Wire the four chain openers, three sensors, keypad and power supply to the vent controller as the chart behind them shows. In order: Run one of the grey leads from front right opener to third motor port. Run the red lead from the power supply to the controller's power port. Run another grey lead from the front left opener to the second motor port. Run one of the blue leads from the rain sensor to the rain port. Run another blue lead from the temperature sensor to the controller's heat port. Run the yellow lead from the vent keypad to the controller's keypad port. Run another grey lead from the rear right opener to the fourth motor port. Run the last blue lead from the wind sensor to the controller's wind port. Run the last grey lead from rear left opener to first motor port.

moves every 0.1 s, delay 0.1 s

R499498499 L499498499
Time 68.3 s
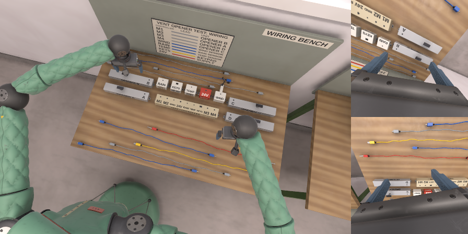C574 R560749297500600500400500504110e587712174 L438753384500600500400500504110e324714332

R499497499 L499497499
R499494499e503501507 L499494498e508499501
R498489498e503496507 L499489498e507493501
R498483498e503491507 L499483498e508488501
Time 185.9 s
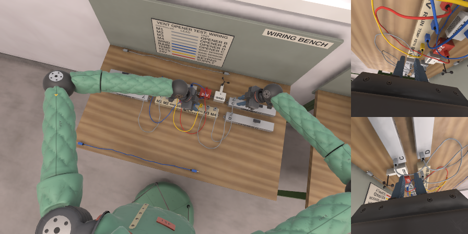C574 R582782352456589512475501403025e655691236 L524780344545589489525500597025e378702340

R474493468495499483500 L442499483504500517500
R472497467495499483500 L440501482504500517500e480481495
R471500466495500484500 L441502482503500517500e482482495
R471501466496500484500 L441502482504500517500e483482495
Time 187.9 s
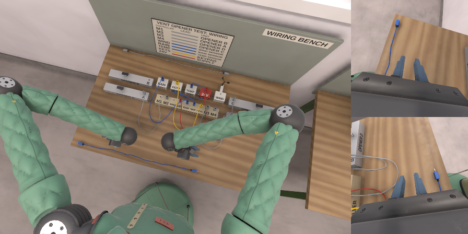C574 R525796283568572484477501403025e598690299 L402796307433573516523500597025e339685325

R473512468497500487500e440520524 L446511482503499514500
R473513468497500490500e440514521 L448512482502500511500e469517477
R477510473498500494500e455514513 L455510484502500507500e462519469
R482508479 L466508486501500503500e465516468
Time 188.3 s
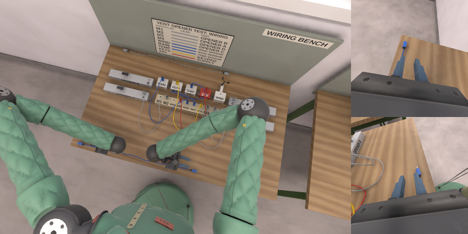C574 R514801270580558482478500403025e572699310 L379802300421559518522501598025e330690317

R490505487 L481503491e474510475
R498503494 L493501496e486508485
R501501498 Le494504494
L501499500
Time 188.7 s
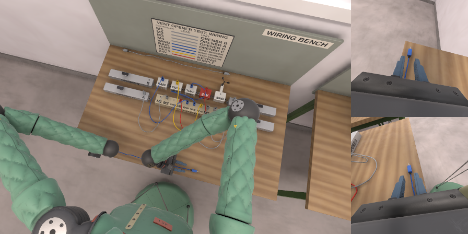C574 R510804265580557481477500403025e565704311 L372804297420558518522500598025e318696307

L500499499
hold
hold
hold
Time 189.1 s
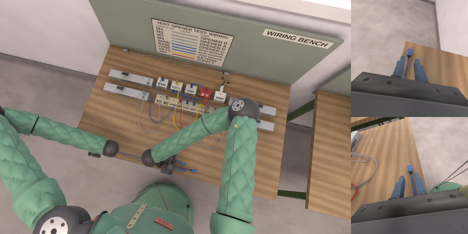C574 R509804266580557481477500403025e565704311 L371804297420558518522500598025e318696306

R501499498
R503500498 L503498499
R503500498 L504498499
hold
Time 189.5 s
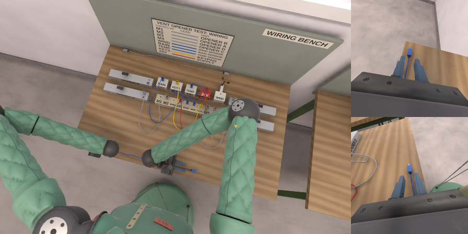C574 R510804265580557481477500403025e565704311 L372804297420558518522500597025e318696306

hold
hold
R507504497 L493504500e491505490
R515510495500499500500 L486509502e483510480
R522515493 L479514503e479512474
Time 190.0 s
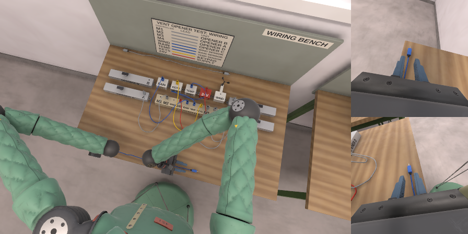C574 R511805265580557481477500403025e566704311 L371805298420558518522500597025e317697305

R524516493501499500500 L477516504501501500500e477512471
R522515495 L478515504e480511473
R515509496 L485509503e486508480
R509505498 L492504502e492507487
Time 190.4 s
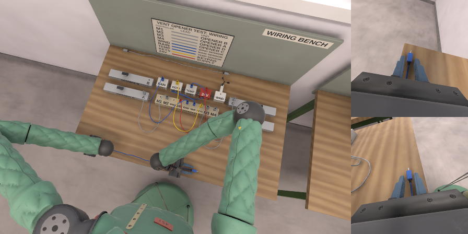C574 R520811263580557483479500402025e571707309 L362812300420557519523500597025e307702293

R504502499 L497501500e496505493
R502500499 Le499503497
hold
hold
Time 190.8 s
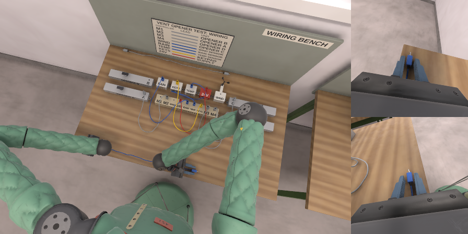C574 R523813263580557483479500402025e573707308 L359813301420558519523500597025e304704288

R500499499500500500475 L501499499500500500475
hold
hold
hold
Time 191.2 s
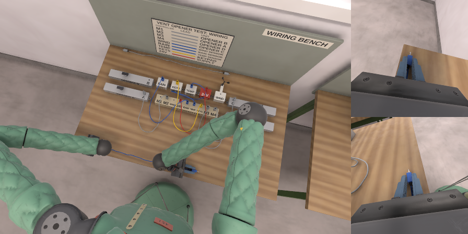C574 R523813263580557483479500402013e573707308 L359813300420558519523500597013e304704288

hold
hold
R501500498 L501499498
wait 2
R501494501500500501500 L502492501
R502486504500500502500 L505484504499500499500
R505477511502501504500 L513473510499500496500
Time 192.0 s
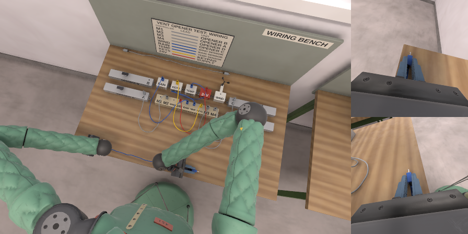C574 R523812263580557483479500402013e573707308 L360812301420558519523500597013e304704288

R507471519503501508500 L522467515499500492500
R510469527505502512500 L530465520497500488500
R512471532506502515500 L536467523496500485500
R514474534506502516500 L542471523496500484500e502486507
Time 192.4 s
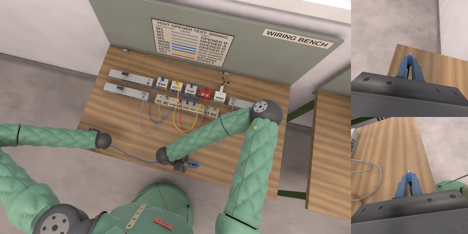C574 R525801271573567484477502403013e585693305 L368800307428567517523500597013e302698286

R515475536506503516500 L547476520496500483500e507489513
R517478538507503517500 L552481518495500482500e511491518
R518481538507502517500 L554485516495500482500e516494522
R519483538507502517500 L555486515496500482500
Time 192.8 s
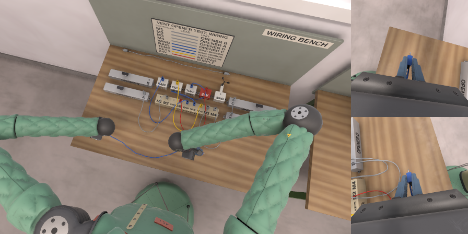C574 R531791287554584488472504404013e608677293 L388790317447584512523501597013e304693290

R520483539507503517500e545484460 L557486515496500482500
R520483538506503516500 L556485514496500483500
R520483540507502516500 L556485514496500483500
R520483540507502517500 L557486515495500482500
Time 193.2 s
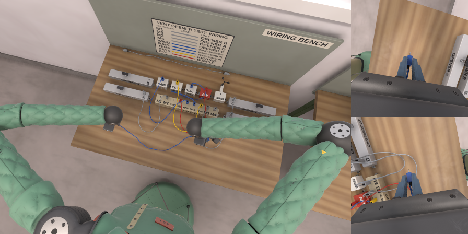C574 R539784304531595495467505406013e628670276 L412784324470595506523501597013e311691299

R520483539507503517500e529502464 L556486515495500482500e521500522
R520485541507503517500e525504468 L557485515496500482500e522499523
R518488542507503517500e521509472 L557486516496500482500
R517493542507502517500e515514479 L554489519496500482500
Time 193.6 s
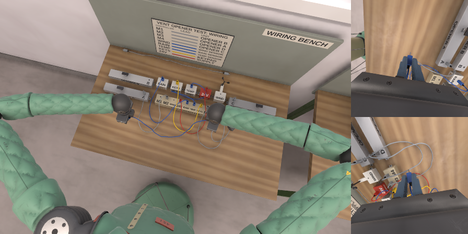C574 R548777323506600504462506408013e642670259 L436778331495600500524501597013e319691308

R516496543507502517500e511517484 L553493523496500482500
R516498544507503517500e506520491 L552497527496500482500
R515500544506503516500e504522495 L550499530496500482500
R515499546507503517500e502523498 L551499532496500482500
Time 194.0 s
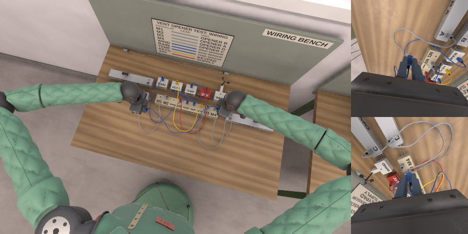C574 R555776342482597513458504409013e648675250 L459775341521598493524502597013e328694315

R515501545507503517500e500528500 L549502531496500482500
R514502542507503516500e497530504 L547502530496500483500
R513507539506502515500e494533508 L544506528496499484500
R510517532505502512500e491533512 L536516524498499488500
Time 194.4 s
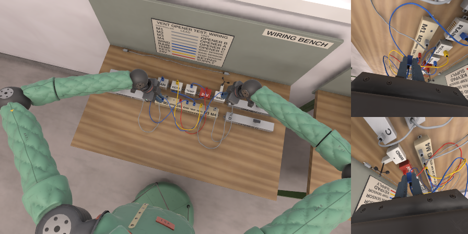C574 R562776362460589523453502412013e649684248 L481775355545588486525502597013e338701322

R506527523503502507500 L526527519499499492500
R502525514502501503500 L515526512
R500519507 L506522506500500499500
R499509501 L501513501
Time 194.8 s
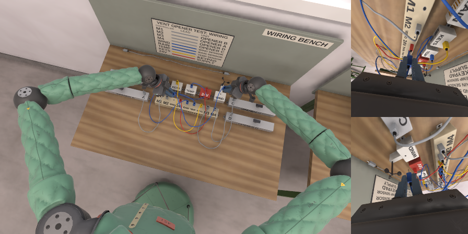C574 R566785373450582528452500413013e647695251 L493783364556582484525501597013e347711326

R498501499500500500500
R498498498
hold
hold
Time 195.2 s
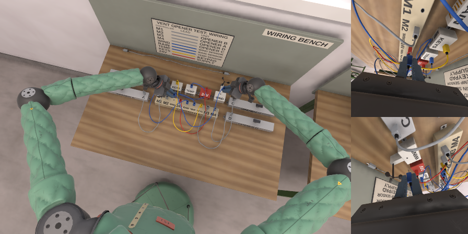C574 R566788374450582528452500413013e647697251 L494787364556582485525501597013e349712326

hold
R498499500 L499499500
R497498500 L498499500
hold
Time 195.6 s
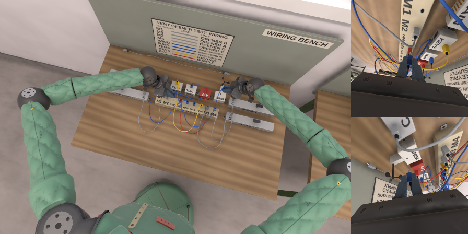C574 R566788374450582528452500412013e646697251 L494787365556582485525501597013e349713326

R499498499 L498499499
hold
hold
R499505499 L500505499
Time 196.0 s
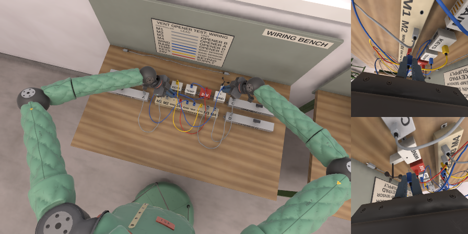C574 R565788374450582528452500412013e646697252 L493787365556582485525501597013e348713326

R499512499 L499512499500500499500
R500519499e492515509 L499519499
R500522499e491516510 L499523500501500499500
R500519499501500501500e492515508 L500520499501500499500
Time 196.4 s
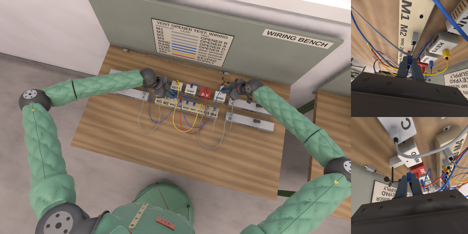C574 R565793374450582528452500412013e645700253 L493792365556581484525501597013e349716325

R499513498e493514507 L499513498
R499506498 L499506498
R499502499 L499502499
L500501499
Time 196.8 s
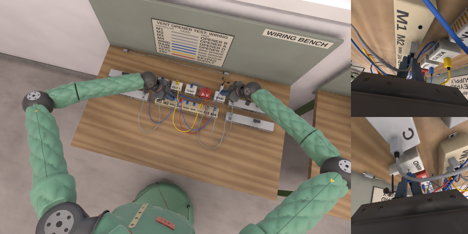C574 R565800374449581528452500412013e644703253 L493799365557581485525500597013e349719324

hold
hold
hold
R499502500 L500503499
R499506500500500499500 L500506499
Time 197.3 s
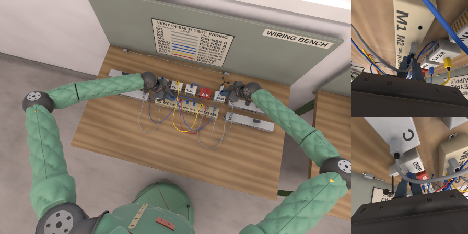C574 R565800374449581528452500412013e644704253 L493799365557581485525500597013e350719324

R499509500 L500509499
R499510500 L500511499500500501500
R499510500500501499500 L500511499
hold
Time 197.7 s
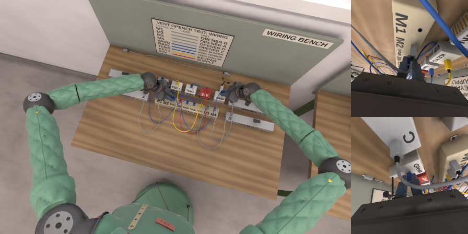C574 R565802374449581528452500412013e644705254 L493801365557580485525500597013e350721324

R499501500 L500503499
R499498499500500500500 L499499499500500500500
R499497499 Le504500502
hold
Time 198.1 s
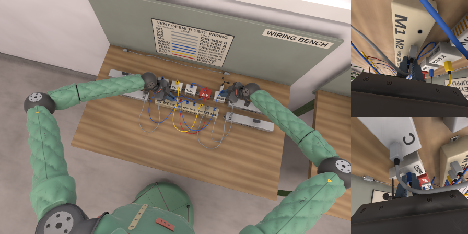C574 R565803374449581528452500413013e643706254 L493802365557581485525500597013e350721324

hold
hold
L499498498500500500500
hold
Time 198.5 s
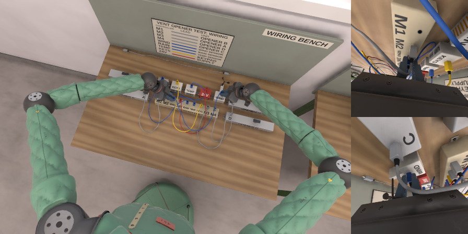C574 R565803374449581528451500413013e644705253 L493802365557580485525500597013e350720324

hold
hold
L499498498500500500500
hold
hold
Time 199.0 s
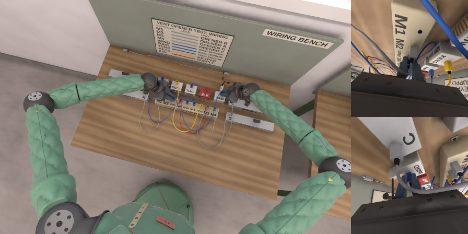C574 R565803374449582528451500413013e644705253 L493802365557581485525500597013e350720324

hold
R499497499500500500512 L499498499500500500512
hold
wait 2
R500499499 L499498499
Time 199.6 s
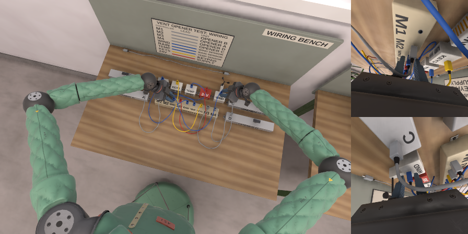C574 R565802374449582528452500413025e644705253 L493801365557581486525500597025e350720324

R502497499 L496494501
R504492497 L492487503
R507486494 L486478505500500501500
R509482493500499498500 L481471508500500502500
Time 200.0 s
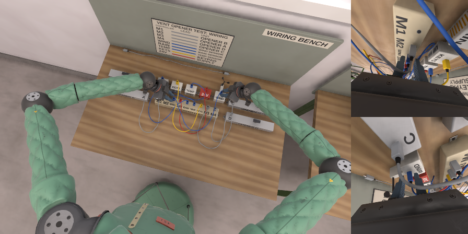C574 R566801374449581528451500413025e644704252 L492799365557581485525500597025e348719324

R510480493499499494500 L479467512502501505500e496479504
R508479495497498491500 L480468516504501509500
R505479499496497486500e491476520 L479470523505501514500
R501480502495496483500e485471529 L478478525505502516500
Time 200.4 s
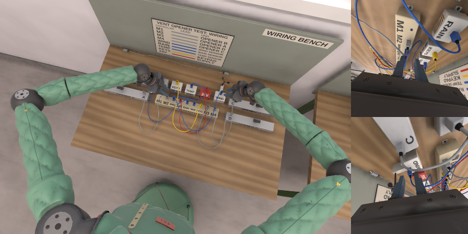C574 R571793371455586526453502412025e647697251 L483786371551585488526499597025e344709324

R499478505494495482500e481470533 L476485529506502517500
R499478505494495481500e478473534 L472494532507502518500
R497478506495496481500e476475535 L470497535507502519500
R495480507495496481500e472477536 L470498535507502519500
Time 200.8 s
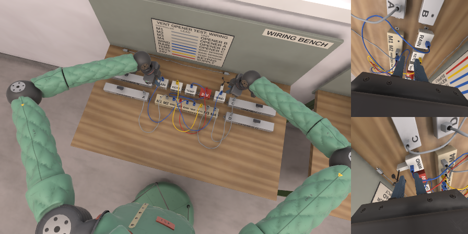C574 R571785373477596517460506409025e641684261 L473780383528596494529497596025e347699328

R494487510494496481500e465483542 L470500535507502519500
R492491514494496481500 L471499535508502519500
R490494516494495481500 L471499536508502519500
R489498517495495481500 L470501536507502519500
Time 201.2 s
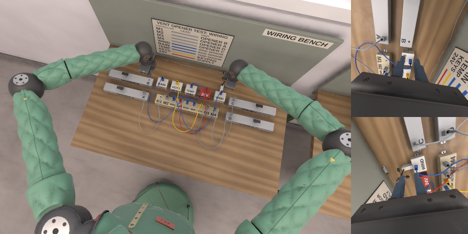C574 R569779378503600509468509406025e630673274 L460780399501600504532496595025e354691332

R489497517495496481500 L471499535507502518500
R489496517495496481537e448496541 L471498535507502518537e529493512
R489496516495496481500e445499540 L471497535508502519500e533495513
R489496517495495481500e444504538 L471496536508502519500e532497512
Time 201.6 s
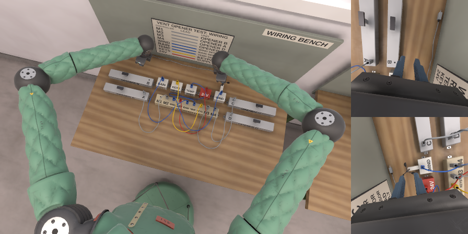C574 R564779386530595502477509403031e612669290 L447781415475596513536496593025e362687336

R490496517495495481500 L472498534507503518500e534500512
R489494518495496481500e449519529 L474500534508503518500
R489495517495496482500e451529527 L477507529508502519500
R489497517494496482500 L481515524508502519500
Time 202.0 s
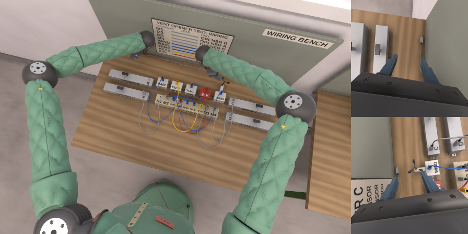C574 R560777394556583498485507401062e592668302 L434780430452584524540497591062e371684340

R491495517495496482500 L486523518507502518500
R488495517496495482500 L488532513507502517500
R488495517496496485500 L491536510506502514500
R488496516497497490500 L492534509504502511500e542536504
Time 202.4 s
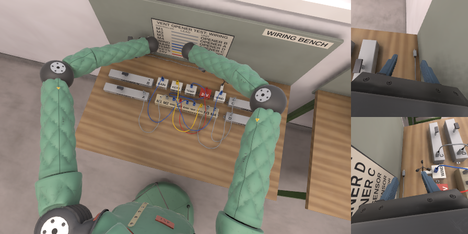C574 R555776402576565496493502400062e573674311 L427791440432566533543499590062e384691343

R490496513499499495500 L495528506
R494498507500500498500 L498519504501501502500
R498498502 L499510501
R499499500
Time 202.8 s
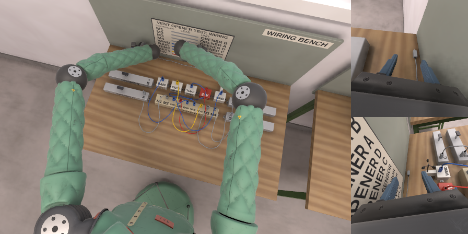C574 R550775409582557496495500400062e561678314 L424803444427558536544500590062e393700344

L500499498
hold
hold
hold
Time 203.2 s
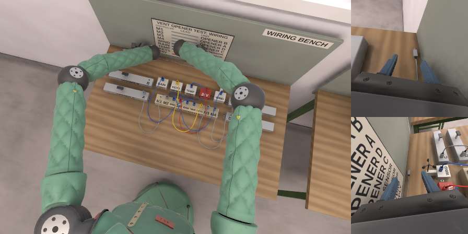C574 R550775409582557496495500400062e560679314 L424804444427558536545500590062e393701344

hold
hold
R502498497 L502497498
R503497496 L502496497
hold
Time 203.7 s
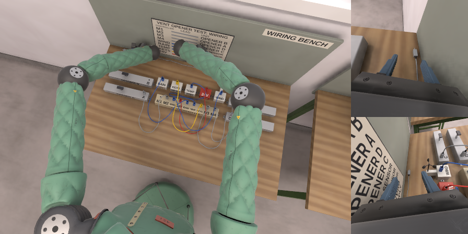C574 R550775409582557496495500400062e561679314 L424804444427558536545500590062e393701344

hold
hold
L496502502
L491506506
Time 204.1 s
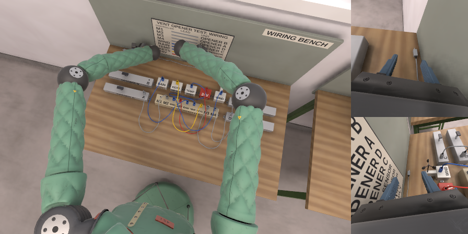C574 R550775409582557496495500400062e561678314 L424804443427558536545500590062e393700344

L485510508
L482512508501500500500
L483511506
L487508504
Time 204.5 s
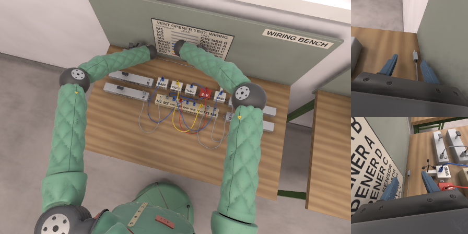C574 R550775409582557496495500400062e561678314 L418809447427558536544500590062e393704343

L490505503
L492503502
L495501500
L497500499
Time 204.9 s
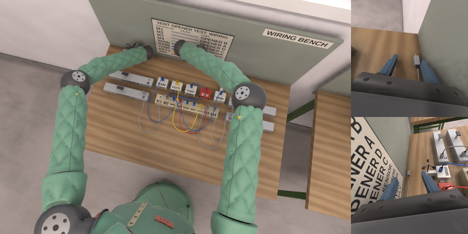C574 R550775409582557496495500400062e561678314 L413813449427558536545500590062e392707342

L499499499
hold
hold
L501498498500500501460
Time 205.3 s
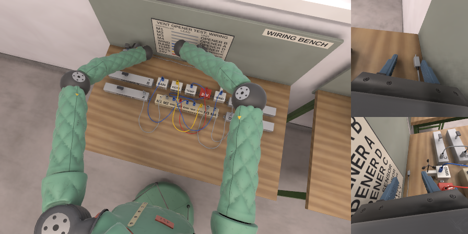C574 R550775409582557496495500400062e561678314 L413813449427558537545500590062e392708342

L500498498500500501460
L500498498500500500460
L500497498500500500460
L501497498500500500464e517509500
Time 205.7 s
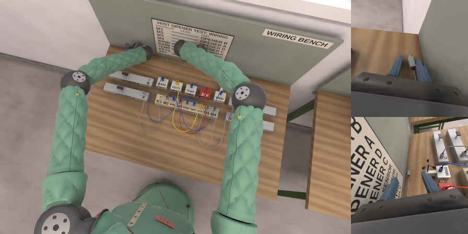C574 R550775409582557496495500400062e561678314 L412813449427557536545500590025e392708342

hold
L501497499
hold
hold
L500498499
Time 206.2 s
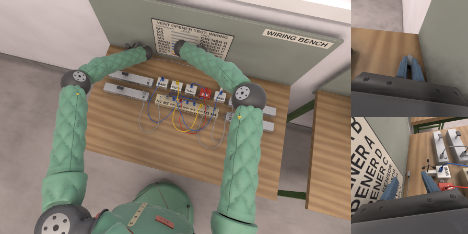C574 R550775409582557496495500400062e561678314 L412813449427557536545500590013e393707342

hold
L501498498
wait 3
R502507498 L496495498500498500500
R502517498e489533502 L491491497500496500500
R500532499e486548501 L482487496500493500500
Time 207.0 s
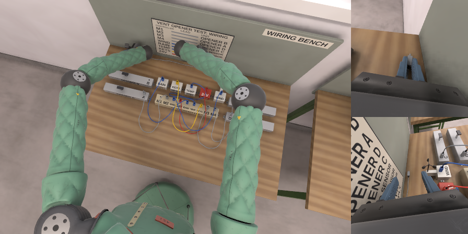C574 R551777408582557496495500400062e561679314 L411813449426557535543500590013e393707342

R497542500e478555501 L476486494500491500500
R494548500500499500500e469555501 L470488494500490500500
R492544500e466554500 L471493493500490500500
R493532500e472551497 L477496494500492500500
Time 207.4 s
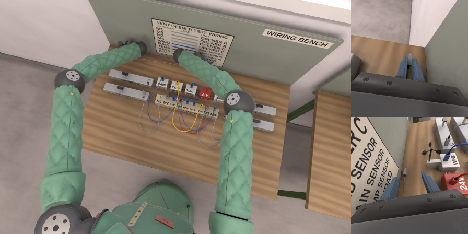C574 R549795409582557496495500400062e557695314 L401808447422558525531500595013e387705342

R496521499e478541496 L486497495500495501500
R501509498
R501501498
hold
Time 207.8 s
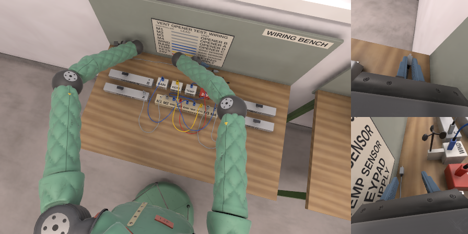C574 R547804410582557496495500400062e553706313 L395808446420557520525500597013e385705341

hold
R505502501 L499498499
R512507503
R518511502
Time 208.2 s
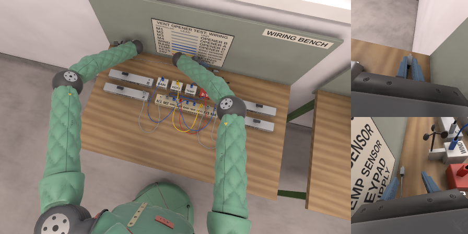C574 R548805410582557496496500400062e553707313 L395808446420557520525500597013e385706341

R521512500
R521511499
R516509498e489529494
R512507497e488528495
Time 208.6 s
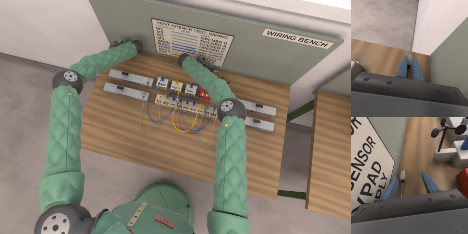C574 R556810411582557496496500400062e554711312 L395808446420557520525500597013e385706341

R511506497
R508503498
hold
R503500498499501500460
